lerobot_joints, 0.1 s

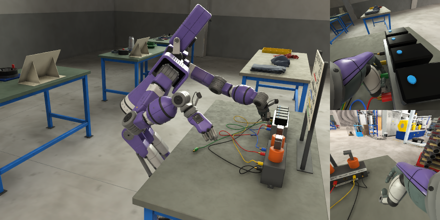R joints -9 36 68 134 54 -82 56, 312 -497 178, 43 26 -86, 51 -86 0, 10, tips 18 29 106, 18 65 108, 6 43 74, -10 40 66. L joints 91 -6 -57 38 9 -91 131, 685 57 40, 37 -12 -92, -7 -99 10, 2, tips 13 -34 106, 19 -58 108, 7 -45 62, -10 -44 55. Torso joints 412. Base. Camera 250 -1674 739, -12 93 -35, 99 14 3
{"right_j1.pos": -9.0, "right_j2.pos": 35.5, "right_j3.pos": 67.5, "right_j4.pos": 133.7, "right_j5.pos": 54.3, "right_j6.pos": -81.8, "right_j7.pos": 56.4, "right_grip.pos": 11, "right_thumb_x.pos": 17.6, "right_thumb_y.pos": 29.1, "right_thumb_z.pos": 106.4, "right_index_x.pos": 17.6, "right_index_y.pos": 65.3, "right_index_z.pos": 108.1, "right_middle_x.pos": 6.2, "right_middle_y.pos": 43.4, "right_middle_z.pos": 73.9, "right_ring_x.pos": -9.8, "right_ring_y.pos": 39.9, "right_ring_z.pos": 65.9, "left_j1.pos": 90.8, "left_j2.pos": -6.4, "left_j3.pos": -56.5, "left_j4.pos": 38.3, "left_j5.pos": 8.6, "left_j6.pos": -90.7, "left_j7.pos": 131.3, "left_grip.pos": 2, "left_thumb_x.pos": 12.6, "left_thumb_y.pos": -34.2, "left_thumb_z.pos": 105.8, "left_index_x.pos": 18.7, "left_index_y.pos": -57.8, "left_index_z.pos": 108.0, "left_middle_x.pos": 6.6, "left_middle_y.pos": -45.1, "left_middle_z.pos": 62.4, "left_ring_x.pos": -10.1, "left_ring_y.pos": -43.6, "left_ring_z.pos": 55.3, "t1.pos": 412.5, "forward.pos": 0.0, "left.pos": 0.0, "turn_left.pos": 0.0}

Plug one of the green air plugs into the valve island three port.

{"right_j1.pos": -9.0, "right_j2.pos": 35.5, "right_j3.pos": 67.6, "right_j4.pos": 133.8, "right_j5.pos": 54.4, "right_j6.pos": -81.8, "right_j7.pos": 56.4, "right_grip.pos": 11, "right_thumb_x.pos": 17.8, "right_thumb_y.pos": 28.7, "right_thumb_z.pos": 106.5, "right_index_x.pos": 17.6, "right_index_y.pos": 65.1, "right_index_z.pos": 108.0, "right_middle_x.pos": 6.2, "right_middle_y.pos": 43.5, "right_middle_z.pos": 74.1, "right_ring_x.pos": -9.8, "right_ring_y.pos": 40.4, "right_ring_z.pos": 65.4, "left_j1.pos": 89.7, "left_j2.pos": -3.9, "left_j3.pos": -57.5, "left_j4.pos": 43.5, "left_j5.pos": 9.5, "left_j6.pos": -92.2, "left_j7.pos": 131.1, "left_grip.pos": 0, "left_thumb_x.pos": 18.8, "left_thumb_y.pos": -51.2, "left_thumb_z.pos": 95.8, "left_index_x.pos": 21.4, "left_index_y.pos": -41.2, "left_index_z.pos": 97.1, "left_middle_x.pos": 6.6, "left_middle_y.pos": -45.1, "left_middle_z.pos": 62.4, "left_ring_x.pos": -10.0, "left_ring_y.pos": -43.7, "left_ring_z.pos": 55.3, "t1.pos": 412.2, "forward.pos": 0.1, "left.pos": 0.0, "turn_left.pos": 0.0}
